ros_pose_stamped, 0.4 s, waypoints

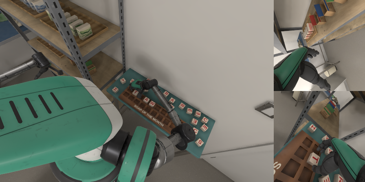R 461 -40 59, 8 1 -100, 27 96 3, 48, tips 15 14 125, 24 77 125, 7 78 126, -10 42 59, -22 41 53. L 266 546 220, -43 57 -70, -90 -35 27, 96, tips 15 12 123, 21 -106 124, 4 -106 125, -13 -107 122, -28 -104 102. Base. Camera -17 -186 879, 50 14 -85, 35 -94 5
right_pose: {position: {x: 0.4606, y: -0.0404, z: 0.0587}, orientation: {x: 0.135, y: 0.990, z: 0.011, w: 0.038}}
right_gripper: {position: 0.0483}
right_thumb: {thumb_x: 0.0147, thumb_y: 0.0144, thumb_z: 0.1248}
right_index: {index_x: 0.0238, index_y: 0.0773, index_z: 0.1252}
right_middle: {middle_x: 0.0065, middle_y: 0.0780, middle_z: 0.1258}
right_ring: {ring_x: -0.0099, ring_y: 0.0416, ring_z: 0.0586}
right_little: {little_x: -0.0221, little_y: 0.0407, little_z: 0.0530}
left_pose: {position: {x: 0.2657, y: 0.5460, z: 0.2198}, orientation: {x: -0.730, y: 0.561, z: 0.376, w: 0.104}}
left_gripper: {position: 0.0960}
left_thumb: {thumb_x: 0.0151, thumb_y: 0.0120, thumb_z: 0.1231}
left_index: {index_x: 0.0211, index_y: -0.1057, index_z: 0.1242}
left_middle: {middle_x: 0.0040, middle_y: -0.1062, middle_z: 0.1253}
left_ring: {ring_x: -0.0125, ring_y: -0.1069, ring_z: 0.1215}
left_little: {little_x: -0.0281, little_y: -0.1044, little_z: 0.1022}
base: {forward: 0.0000, left: 0.0000, turn_left: 0.000}

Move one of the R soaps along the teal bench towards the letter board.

right_pose: {position: {x: 0.6034, y: -0.0916, z: 0.0711}, orientation: {x: 0.040, y: 0.968, z: -0.002, w: 0.246}}
right_gripper: {position: 0.0519}
right_thumb: {thumb_x: 0.0148, thumb_y: 0.0134, thumb_z: 0.1238}
right_index: {index_x: 0.0237, index_y: 0.0791, index_z: 0.1252}
right_middle: {middle_x: 0.0065, middle_y: 0.0799, middle_z: 0.1258}
right_ring: {ring_x: -0.0098, ring_y: 0.0398, ring_z: 0.0658}
right_little: {little_x: -0.0208, little_y: 0.0387, little_z: 0.0601}
left_pose: {position: {x: 0.2657, y: 0.5459, z: 0.2199}, orientation: {x: -0.730, y: 0.561, z: 0.376, w: 0.104}}
